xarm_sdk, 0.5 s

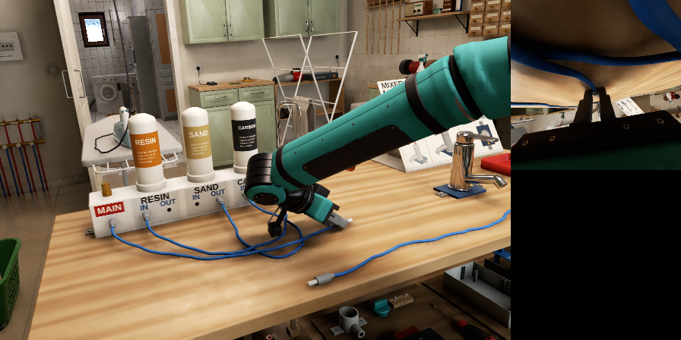R 569 302 17, 32 -72 -62, 91 41 0, 13. Base. Camera -196 543 398, 95 -8 -30, -10 -99 -6
arm.set_servo_cartesian([568.7, 301.9, 16.8, -179.7, 51.7, 114.3])
arm.set_gripper_position(104)
base.move(0.0, 0.0, 0.0)

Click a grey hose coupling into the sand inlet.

arm.set_servo_cartesian([569.4, 324.7, 68.6, -180.2, 51.3, 119.5])
arm.set_gripper_position(3)
base.move(0.1, 0.1, 0.0)
